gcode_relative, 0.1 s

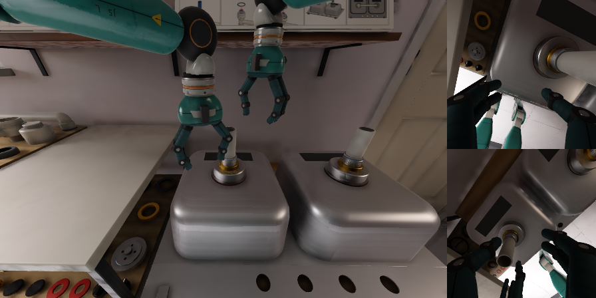R 589 -95 153, 0 0 -100, -71 -70 0, 65, tips 0 -42 145, 12 41 147, -12 41 146. L 498 46 72, 0 0 -100, 33 -94 0, 65, tips 0 42 146, 12 -41 147, -12 -40 146. Base. Head 0 30. Camera 198 0 269, 87 0 -50, 0 -100 0

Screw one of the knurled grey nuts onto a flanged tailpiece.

T1 G91 G1 X0.0 Y0.0 Z0.0 A0.0 B0.0 C0.0 S65.7
T2 G91 G1 X0.0 Y0.0 Z0.0 A0.0 B0.0 C0.0 S65.5
M100 (base) 0.1 13.7 0.0
